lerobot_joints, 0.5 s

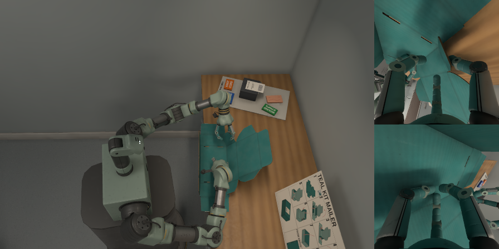R joints 53 9 -63 95 82 -82 34, 482 150 871, 12 64 -76, 46 64 61, 11, tips 0 -12 145, 12 7 147, -12 7 147. L joints 49 37 -20 78 126 -132 -54, 561 279 925, 6 -55 -84, 57 71 -42, 50, tips 0 34 147, 28 -16 147, -28 -16 147. Torso joints 364. Base. Camera 180 -570 2356, 10 56 -82, 98 -17 0
{"right_j1.pos": 52.6, "right_j2.pos": 8.9, "right_j3.pos": -62.8, "right_j4.pos": 95.2, "right_j5.pos": 82.1, "right_j6.pos": -81.9, "right_j7.pos": 34.2, "right_grip.pos": 7, "right_thumb_x.pos": 0.0, "right_thumb_y.pos": -11.9, "right_thumb_z.pos": 145.1, "right_index_x.pos": 12.3, "right_index_y.pos": 6.8, "right_index_z.pos": 146.7, "right_middle_x.pos": -12.0, "right_middle_y.pos": 6.9, "right_middle_z.pos": 146.7, "left_j1.pos": 49.4, "left_j2.pos": 36.6, "left_j3.pos": -19.5, "left_j4.pos": 78.1, "left_j5.pos": 125.9, "left_j6.pos": -132.3, "left_j7.pos": -54.0, "left_grip.pos": 35, "left_thumb_x.pos": 0.0, "left_thumb_y.pos": 33.9, "left_thumb_z.pos": 147.2, "left_index_x.pos": 28.2, "left_index_y.pos": -15.8, "left_index_z.pos": 146.8, "left_middle_x.pos": -28.2, "left_middle_y.pos": -15.8, "left_middle_z.pos": 146.8, "t1.pos": 364.0, "forward.pos": 0.0, "left.pos": 0.0, "turn_left.pos": 0.0}

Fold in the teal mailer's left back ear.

{"right_j1.pos": 51.8, "right_j2.pos": 8.8, "right_j3.pos": -63.2, "right_j4.pos": 94.4, "right_j5.pos": 81.6, "right_j6.pos": -81.5, "right_j7.pos": 33.4, "right_grip.pos": 19, "right_thumb_x.pos": 0.0, "right_thumb_y.pos": -36.8, "right_thumb_z.pos": 152.4, "right_index_x.pos": 12.2, "right_index_y.pos": 7.2, "right_index_z.pos": 146.0, "right_middle_x.pos": -12.0, "right_middle_y.pos": 7.1, "right_middle_z.pos": 146.7, "left_j1.pos": 52.7, "left_j2.pos": 37.4, "left_j3.pos": -29.0, "left_j4.pos": 88.9, "left_j5.pos": 126.5, "left_j6.pos": -132.9, "left_j7.pos": -36.4, "left_grip.pos": 33, "left_thumb_x.pos": 0.0, "left_thumb_y.pos": 31.3, "left_thumb_z.pos": 146.0, "left_index_x.pos": 28.3, "left_index_y.pos": -15.9, "left_index_z.pos": 146.7, "left_middle_x.pos": -28.4, "left_middle_y.pos": -15.8, "left_middle_z.pos": 146.8, "t1.pos": 364.3, "forward.pos": 0.0, "left.pos": -0.2, "turn_left.pos": 0.0}
